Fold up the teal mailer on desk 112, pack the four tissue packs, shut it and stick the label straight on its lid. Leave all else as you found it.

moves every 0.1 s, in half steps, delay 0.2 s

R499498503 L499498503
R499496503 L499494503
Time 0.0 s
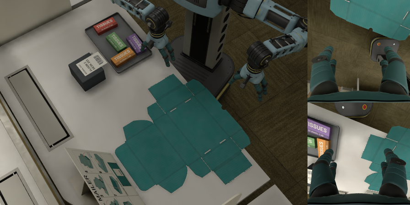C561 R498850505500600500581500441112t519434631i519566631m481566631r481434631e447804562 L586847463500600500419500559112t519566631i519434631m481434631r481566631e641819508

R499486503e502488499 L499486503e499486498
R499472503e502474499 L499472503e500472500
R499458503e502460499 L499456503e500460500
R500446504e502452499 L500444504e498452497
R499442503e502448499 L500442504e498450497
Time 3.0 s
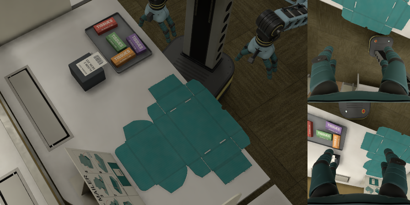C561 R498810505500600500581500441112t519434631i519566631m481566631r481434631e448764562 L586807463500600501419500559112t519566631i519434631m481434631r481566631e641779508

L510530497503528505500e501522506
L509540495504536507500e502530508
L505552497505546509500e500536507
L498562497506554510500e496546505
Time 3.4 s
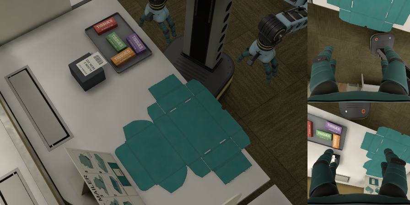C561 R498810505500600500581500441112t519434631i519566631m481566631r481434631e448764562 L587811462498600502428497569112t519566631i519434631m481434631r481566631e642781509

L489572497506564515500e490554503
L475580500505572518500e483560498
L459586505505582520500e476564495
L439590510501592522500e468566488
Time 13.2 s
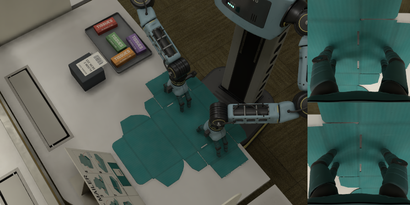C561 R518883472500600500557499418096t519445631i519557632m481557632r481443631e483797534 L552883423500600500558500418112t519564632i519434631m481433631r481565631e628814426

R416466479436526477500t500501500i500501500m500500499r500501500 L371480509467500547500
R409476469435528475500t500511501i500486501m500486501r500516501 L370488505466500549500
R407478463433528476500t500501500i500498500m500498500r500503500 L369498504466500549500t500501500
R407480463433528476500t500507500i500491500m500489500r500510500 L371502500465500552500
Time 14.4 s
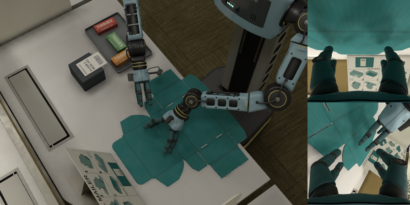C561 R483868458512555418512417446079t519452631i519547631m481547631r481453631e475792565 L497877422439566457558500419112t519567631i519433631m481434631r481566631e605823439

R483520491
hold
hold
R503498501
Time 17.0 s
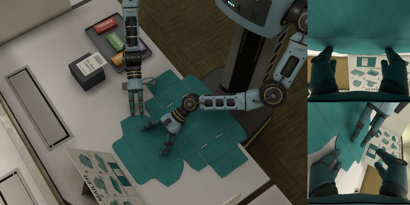C561 R477874450508542410503409458081t519451631i519548631m481548631r481447630e477796552 L494882421434560455557501418112t517568630i519434631m481434631r481566631e603825443

R510468485r500512502
R512470484r500514503 Lt504496502i500502501
R514470480r500516503
R516472479r500518503e498490497 Lt504496502
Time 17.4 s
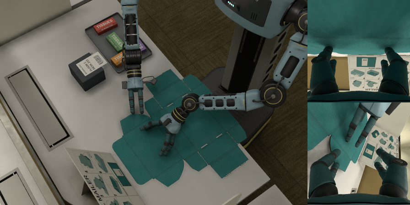C561 R477869449508542410504409458080t519451631i519548631m481548631r481442629e476794554 L494882421434560455557501418112t518567630i519433631m481434631r481566631e603825442

R517468493r500520502 Li500502501
R514468508r500521502 Lt504495502
R511476515r500509501
R504486511r500496500 Lt505495502i500503501
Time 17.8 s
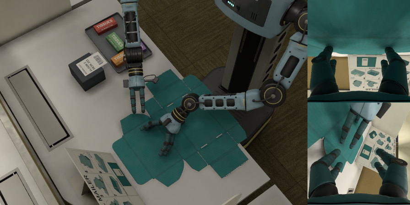C561 R479864447508542409504409459080t519451631i519548631m481548631r481455632e476792555 L494882421434560455557500418112t518567630i519433631m481434631r481566631e603825442

Rr500492499
Rr500493499 Li500504501
L504520500502500499500
hold
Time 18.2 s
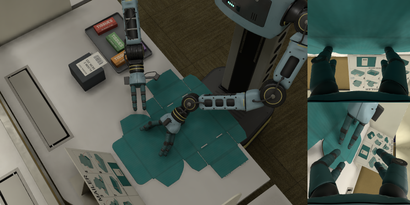C561 R480862449508540409504409460080t519451631i519548631m481548631r481455632e475791558 L494882421435560454557500418112t518567631i519433631m481434631r481566631e603825443

Li500504502
Rr500499500 Lt504494502
Li500505502
R499502498
R496504498 Li500505502
hold
R499502498
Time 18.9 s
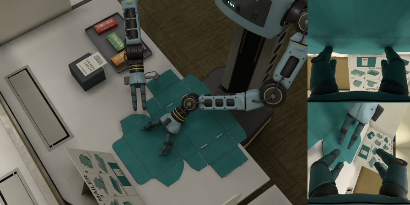C561 R480862449508540409504408460080t519451631i519548631m481548631r481453631e475791558 L494882421435560454557500418112t518567631i519433631m481434631r481566631e603825443

Lt505493502i500506502
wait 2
R490514515 Li500506503
R481528527
R479548528 Li500507503
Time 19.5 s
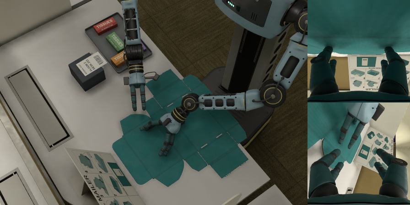C561 R479862449508540409504408460080t519451631i519548631m481548631r481453631e475791558 L494882421435560454557500418112t519567631i519433630m481434631r481566631e603825443

R485560518 Lt504493503
R493562504
R499554494 Lt504492503
R503534485
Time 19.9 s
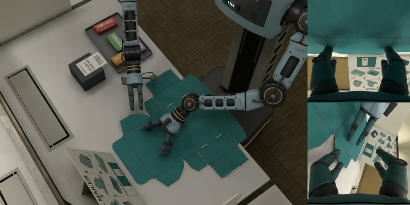C561 R476870454509540409504408460080t519451631i519548631m481548631r481452631e476793557 L494882421435560455557500418112t519567631i519433631m481434631r481566631e603825442

R502516480 Li500508502
R501506474503502501500
R501504469r500498500
R503496473 Li500508503
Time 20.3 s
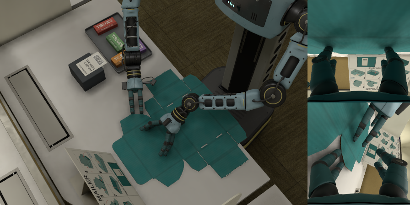C561 R476875452508540409504408460078t519454631i519548631m481548631r481454631e477797553 L494882421435560454557500418112t519567631i519433631m481434631r481566631e603825443

R502490480r500497500 Lt504491502
R502480487t500498500e496488500 Li500508503
R504470491r500499500
R506464490t500502501
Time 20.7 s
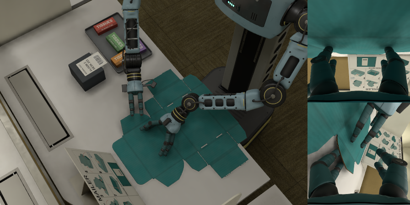C561 R477875448508542409504409459081t519450631i519548631m481548631r481452631e478797551 L494882421435560454557500418112t519567631i519433631m481434631r481566631e603825443

R507460489t500504501
R513462486t500507501 Li500509504
R514464485t500508501 Lt504491503
R513466502t500509501 Li500510504
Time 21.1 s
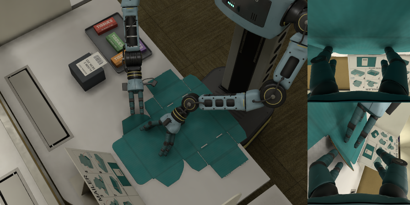C561 R478869447508541409504409459086t518446630i519548631m481548631r481451631e477795552 L494882421435561454557500418112t519567630i519433630m481434631r481566631e603825442

R510464517
R507476521t500503500r500501500 Lt505490504
Rt500498500
Li500511503
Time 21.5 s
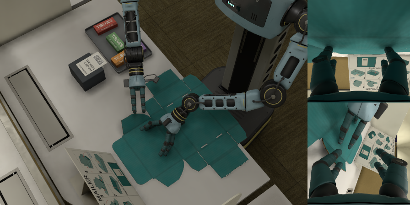C561 R479863448508541409504409459077t518455631i519548631m481548631r481451631e476793557 L494882421435560455557500418112t519566631i519433631m481434631r481566631e603825442

R502500499
L504520500
hold
R497502499t500493500i500507500m500506500r500494500 L504516500
R483504507498500501500t500481500i500518500m500518500r500482500 L504500500
R467508514496502500500t500483500 L512482500
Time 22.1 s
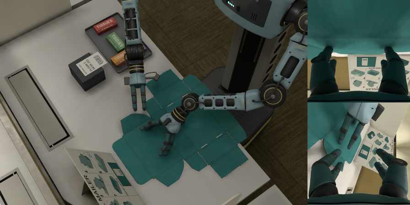C561 R480862449508541409504409459079t518453631i519548631m481548631r481452631e475793559 L494882421435560454557500418112t519567631i519433631m481434631r481566631e603825442

R456510520493506500500t500490499 L545478502t504490502i500511503e548496470
R455510521493508500500 L585482504t502494501i500502501e583498464
R456510516489512501500r500499500 L617490507t498504498i500494498
R457510509485516502500 L628496507t496509498i500492498
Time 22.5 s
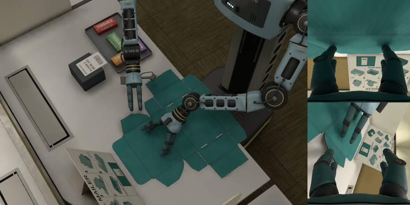C561 R475863450507539408503408461112t518435632i519564632m481565631r481435631e475792560 L496880421435561455557500418100t523558634i519442633m481434631r481566631e606825440

R458514503482518501500 L629498505t496508498i500493498
R456516500482520501500 L627500504
R454516501482520501500e512534484 L625500505t499502499
R457514501482520501500e512532481 L626498507
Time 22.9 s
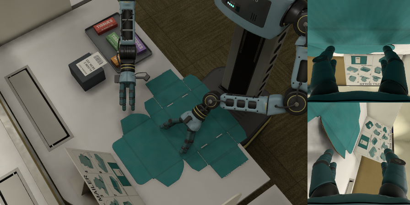C561 R467865452499531405500405469112t518434631i519566631m481566631r481434631e476795560 L517879422435561455557500418112t519564632i519436632m481434631r481566631e626825435

R468514497482518501500 L628498506
R478514494483518503500 L628498506
R490516490485518502500 L628500506
R499516489488518502500 L626500507
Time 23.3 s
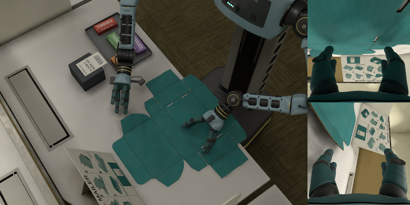C561 R459867452488521403497402479112t518434631i519566631m481566631r481434631e478801557 L539879423435561455557500418112t518566631i519434631m481434631r481566631e646820433

R511512480489512501500 L618510509
R525506472492504502500 L604520509
R547502478496492500500 L571530508
R566500490498480501500 L535532505
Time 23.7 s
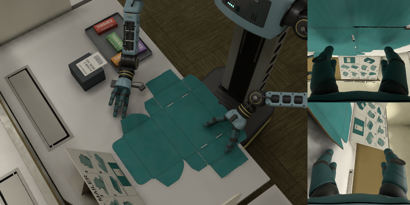C561 R457870450479512403497401488112t518434631i519566631m481566631r481434631e481807554 L561879424435561455557501418112t518566631i519434631m481434631r481566631e663810434

R581498500498472501500 L510522501
R582498502498468501500
R584496494497466499500e495488487 L505518501t502500500
R577494486497466499500e496488477
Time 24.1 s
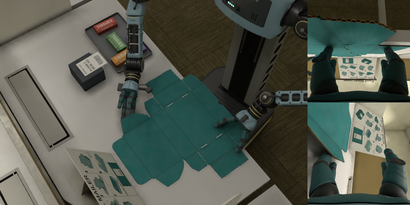C561 R466870447485510402499401490112t518434631i519566631m481566631r481434631e482808553 L569882424434560455558501418112t517566631i519434631m481434631r481566631e667807435

R557490486495472499500e500490475
R533484493490476499500t501502501 Lt503500500
R517466502485480497500 Lt504500500
R517450509482480497500t502504502
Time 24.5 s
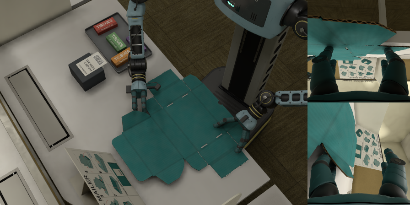C561 R480869446504509400501400491112t518432630i519566631m481566631r481434631e482807550 L569882425434560455558502418112t516566631i519434631m481434631r481566631e667807435

R516440516476480495500
R522440522474476494500t502505502 Lt505500501
R528446528474470492500t501505502
R534452531476466491500t501506502
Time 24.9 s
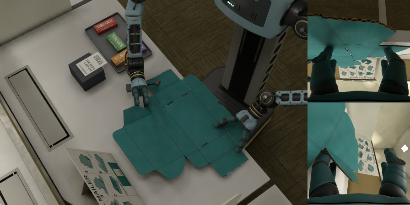C561 R483862447518498402500400502112t518431630i519566631m481566631r481434631e481804550 L569882425434560455558502418112t516566631i519434631m481434631r481566631e667806435

R541462532481464490500 Lt506500500
R548470532485464490500t502505502 Li500501500
R552482530492466493500 Lt507500499
R554492529495470496500
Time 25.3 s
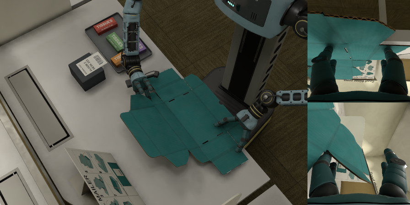C561 R488853453536484408495401515112t518434631i519566631m481566631r481434631e480803550 L569881425434561456557502418112t516566632i519433631m481434631r481566631e668806435

R557504527502474499500e499504510 Lt507500499
R559512522507478500500t503502501e500508516 Lt508500500
R556522517514486504500
R552528510519492505500 Lt507499500i500504502
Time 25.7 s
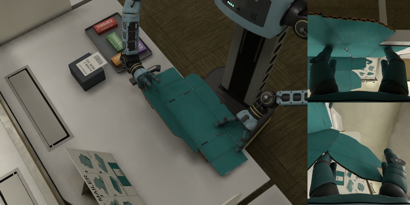C561 R497852459551480416492402518112t518435632i519566631m481567630r481434631e480802550 L569882425434561456556501417112t517566631i519432630m481434631r481566631e668806435

R547530501524496509500t502502501m500497502 Li500506503
R544530493529498514500
R541526488533500518500t502502500m500496502 Lt506495502i500509504
R541522483536500519500e488470511 Lt505493502i500510504
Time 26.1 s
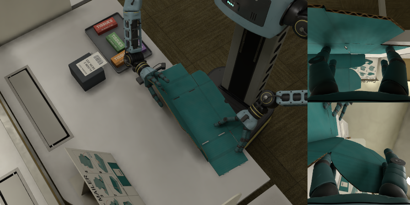C561 R505856462557491418496400509112t519435632i519566631m481568630r481434631e479802554 L569882425434561456556500417112t519570629i519429629m481434631r481566631e668806435

R538518483536500519500 Lt505491503i500510504
R537516484533500518500 Lt504489504i500511505
R534516483530498515500t502498499m500497501 Lt503487505i500510504
R531516485525498511500t502497499m500496501 Lt503486506
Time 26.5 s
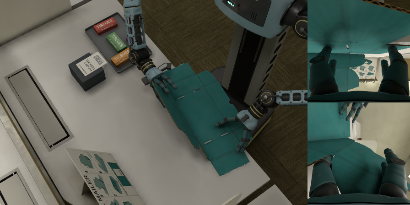C561 R509860460556510418507401493112t519437632i519566631m481567631r481434631e477797556 L570882425435561455556500417112t521573628i519430629m481434631r481566631e668806435

R526514485517498506500 Lt503485506
R523512487514500504500t501497499 Lt502484506
Rt501497499m500496502 Lt502483506
Rt502498499 Lt501483506i500505502
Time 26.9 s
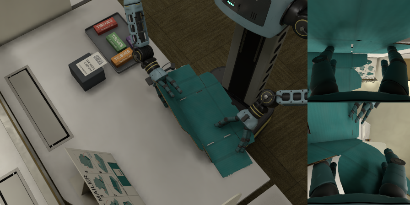C561 R513863460554527420517404480112t519436632i519566631m481567631r481434631e476793555 L570882425435561455557500418112t521572629i519436632m481434631r481566631e668806435

Lt501483505
R508502493504500495500m500499501 Lt501483505
Rt501502501 Lt502483505
Lt502485504
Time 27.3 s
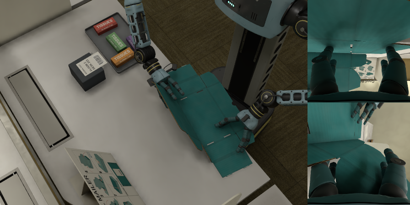C561 R514864459554531422520405476112t519432630i519566631m481564632r481434631e476793554 L570882425435561455557500418112t520569630i519434631m481434631r481566631e668806435

hold
R507500496501502495500t502503502m500499500
R491494505491508489500
R473488513483516482500 Lt503487504i500506502
R457484513477524481500t501505502 Lt503488504
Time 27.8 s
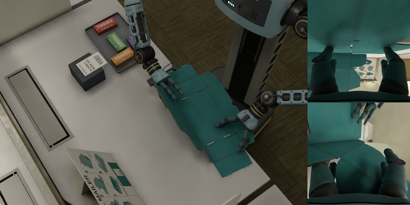C561 R514864459554531422520405476112t519432630i519566631m481565632r481434631e476793554 L570882425435561455557500418112t518565631i519434631m481434631r481566631e668806435

R448484509476530482500m500501500 Lt504489504
R443484500476536486500t500505502
R441486494480540489500t500503501m500502499 Lt504490503i500507503
R445498488483542491500
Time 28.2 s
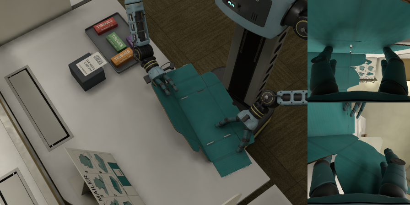C561 R509861461547516413509401486112t520434631i519566631m481564632r481434631e477798561 L570882425435561455557500418112t517564632i519433631m481434631r481566631e668806435

R450510485488544495500 Lt505491503
R454520485489544497500t499501500
R457522485492544498500t499500500e523544508 Lt505491502
R468518488495532499500t499500499 Lt505492502
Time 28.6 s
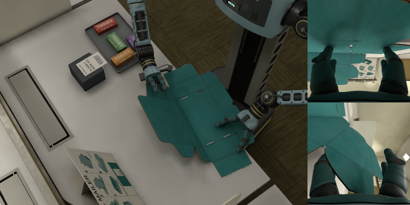C561 R500860459529505405502400496112t520436632i519566631m481566631r481434631e480805567 L570882425435561455557500418112t518564632i519434631m481434631r481566631e668806435

Rt499499499
hold
Rt500499500 Lt505492502
Rt500499500 Lt505493502
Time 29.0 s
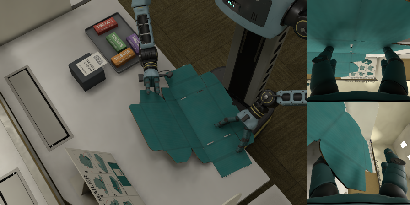C561 R493863458508500400500400500112t519436631i519566631m481566631r481434631e483811568 L570882425435561455557500418112t518564632i519434631m481434631r481566631e668806435

Rt500499500
Li500506502
Lt505493502
R497502495 Lt505494502
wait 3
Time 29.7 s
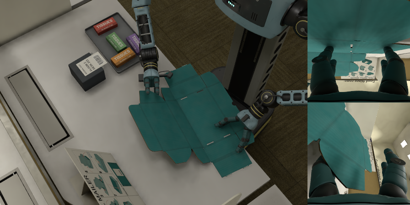C561 R493863457506500400500400500112t518433631i519566631m481566631r481434631e483811568 L570882425435561455556500417112t519565632i519434631m481434631r481566631e668806435

R489500485502496499500 L490518499502494499500t504494501
R479500475502492499500 L485518497502490499500i500505501e479524500
R467502462500488500500t501501501 L476516498500484500500
R459504457500486500500 L471516498500482500500t504494502i500504501
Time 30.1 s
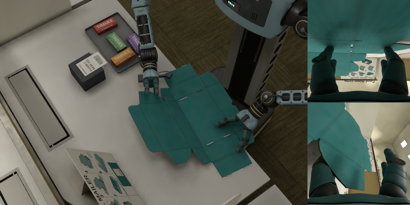C561 R492863456508500400500400500112t518433631i519566631m481566631r481434631e483811567 L570882425435561455557500418112t519566631i519435631m481434631r481566631e668806435

R456502451500484500500 L467516498500480500500
R456502451502484499500 L468516497500482500500
R461500456503484501500 L471516498501482502500t503492503i500503502
R468500463503488501500 L474516499501486502500
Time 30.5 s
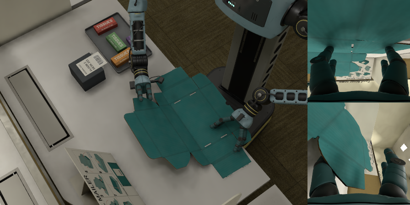C561 R486863449517499401500400501112t519434631i519566631m481566631r481434631e482810558 L566882425440561449565500424112t520567630i519435631m481434631r481566631e664811435

R479500475t499500500 L481516499500490500500
Lt502491504
R497502495500500500500
R499502498 Lt502490504i500502502
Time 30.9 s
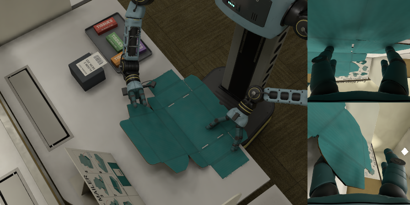C561 R481863443523500403500400500112t519434632i519566631m481566631r481434631e483809549 L563882425443561445570500428112t520568630i519435631m481434631r481566631e660815436

Li500502501
Rt500500499 L495514499t502490503
R500502500 L493500500t502490503
L497486499500502500500
R503500501 L510482497501510502500t501491503
